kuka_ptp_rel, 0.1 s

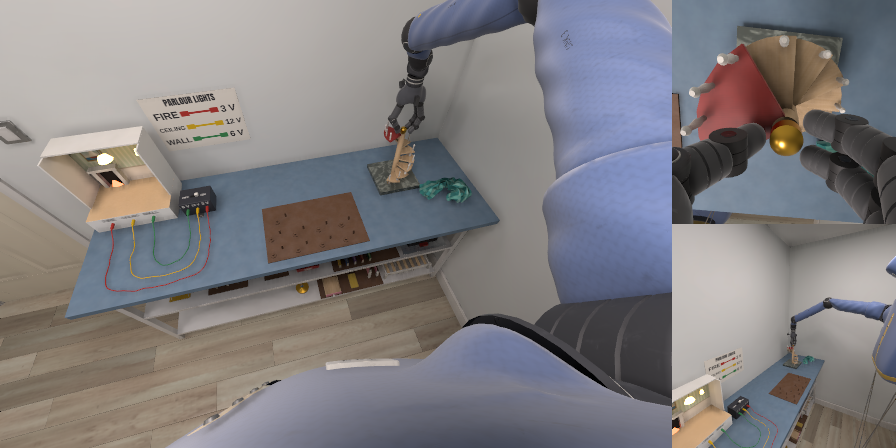R joints 104 30 -147 56 -51 36 -149, 976 -527 283, 0 0 -100, 4 -100 0, 27, tips 0 -26 177, 15 24 178, -15 24 178. Torso joints 929. Base. Head -14 54. Camera 130 -26 934, 56 -14 -82, -25 -97 0

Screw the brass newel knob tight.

PTP_REL {A1 -0.23, A2 0.10, A3 0.64, A4 -0.27, A5 -0.62, A6 -0.19, A7 -0.18}
GRIP(14.5)
SET_index({index_x 0.0, index_y -4.0, index_z 0.0})
SET_middle({middle_x 0.0, middle_y -4.0, middle_z 0.0})
